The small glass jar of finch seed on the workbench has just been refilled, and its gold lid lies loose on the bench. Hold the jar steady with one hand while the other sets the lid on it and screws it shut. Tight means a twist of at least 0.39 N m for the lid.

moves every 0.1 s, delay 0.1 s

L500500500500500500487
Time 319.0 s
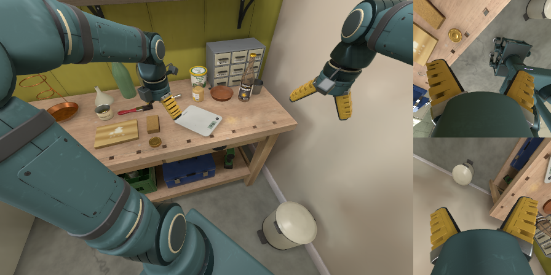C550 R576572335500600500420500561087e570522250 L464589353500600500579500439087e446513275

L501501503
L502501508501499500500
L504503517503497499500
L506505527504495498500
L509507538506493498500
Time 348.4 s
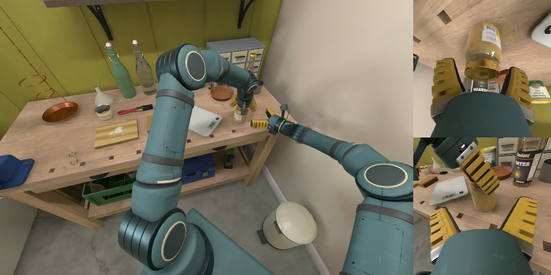C550 R564632392433517572573500568087e600584282 L547630409513590541405499533075e486547339

L500499499506498497500
hold
hold
hold
L500501500500500500460
L500501500500500500460
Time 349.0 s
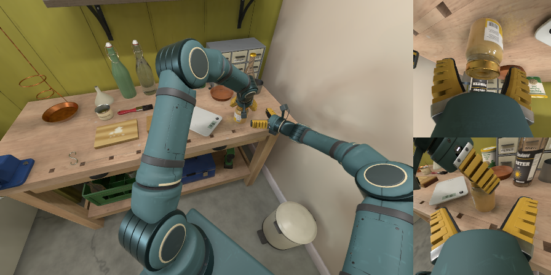C550 R564632392433517572573500568087e599584282 L547629409515586548405500530075e488543336

L500500500500500500460
hold
L500500500500500500460
L500500500500500500490
L500500500500500500490
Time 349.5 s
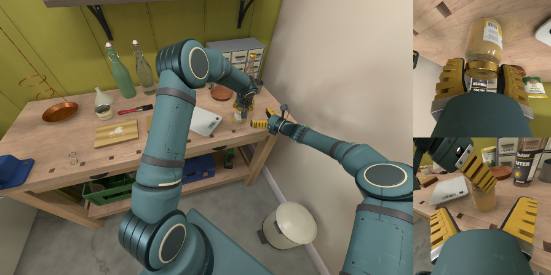C550 R564632392433517572573500568087e599584282 L547629409515586548405500530056e488543336

L499500500500500500490
hold
L500500500
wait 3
L500495500
L498489502
L492479507500499500500
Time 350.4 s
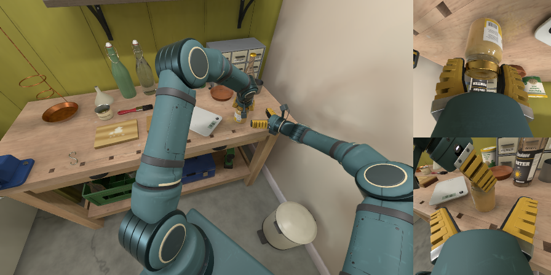C550 R564632392433517572573500568087e599584282 L547628409515586548405500530056e487543335

L484475513501498500500
L472480521500495500500
L463490528500493500500
L458497533500491500500
L458500533500491500500
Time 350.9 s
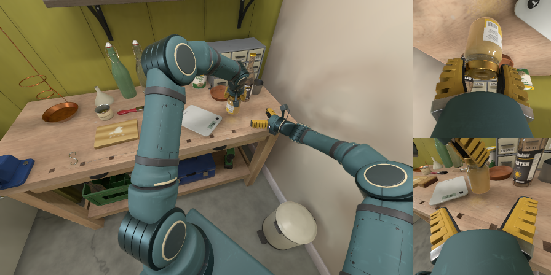C550 R564632392433517572573500568087e599584282 L534620419511586549403500522056e481542336

L458500532500490500500
L457499533501490500500
L458499533501490500500
L458500534500491501500
L459500535500490501500
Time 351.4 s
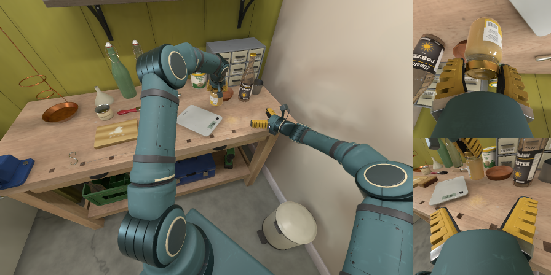C550 R564632392433517572573500568087e599584282 L510620438502586551400500503056e473550342

L460500536501490500500
L461501535501491500500
L462504534500492500500
L471514526500494500500
L481522517
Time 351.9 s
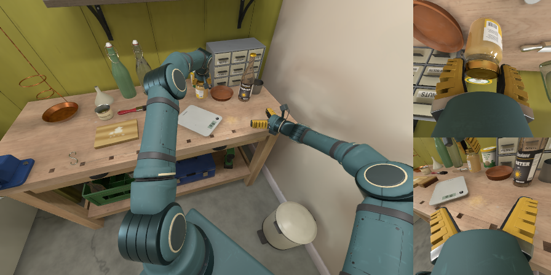C550 R564632392433517572573500568087e599584282 L492621455494586550401500489056e472563349

L492519508501499500500
L498512503
L501506500
hold
L500501499
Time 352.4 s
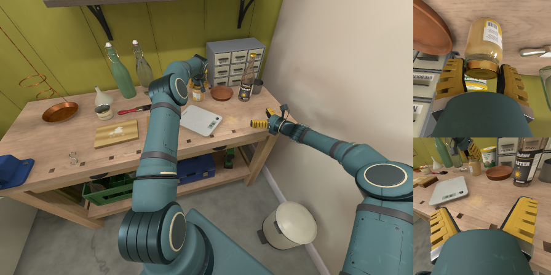C550 R564632392433517572573500568087e599584282 L489629458494586551401500487056e472571352

hold
hold
hold
L500501501500500500533
hold
hold
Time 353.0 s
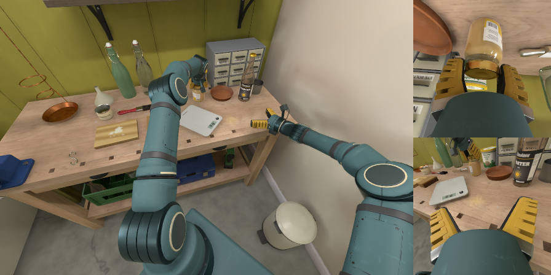C550 R564632392433517572573500568087e599584282 L489629458493586551401500487056e472571353

hold
hold
hold
L500499499
L501494496
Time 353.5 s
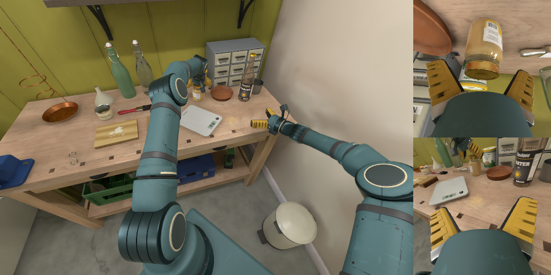C550 R564632392433517572573500568087e599584282 L489630458494586551401500487087e472572353

L501487492
L502474486
L503465480
L503460477
L503461477
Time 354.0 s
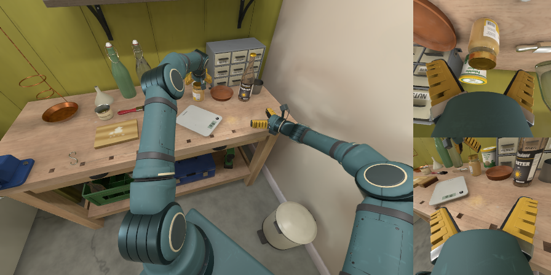C550 R564632392433517572573500568087e599584282 L490620452494586551401500487087e470561348

L502470482
L502482489
L501492495
hold
L500500500
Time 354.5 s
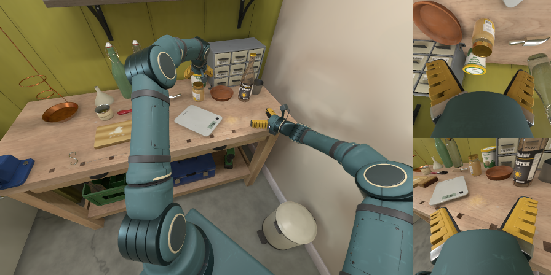C550 R564632392433517572573500568087e599584282 L491607444494586551401500487087e467548341

hold
hold
hold
hold
hold
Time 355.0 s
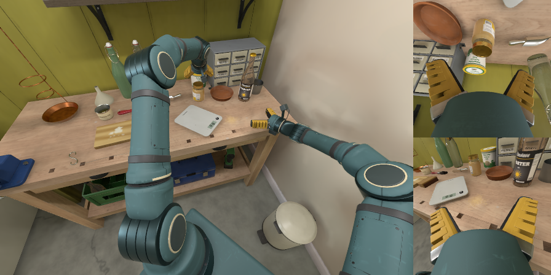C550 R564632392433517572573500568087e599584282 L491607444494586551401500487087e467549341

hold
hold
hold
hold
hold
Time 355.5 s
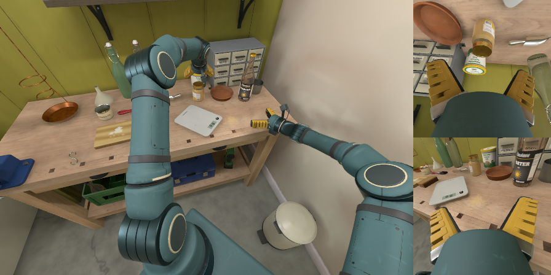C550 R564632392433517572573500568087e599584282 L491607444494586551401500487087e467549341

done
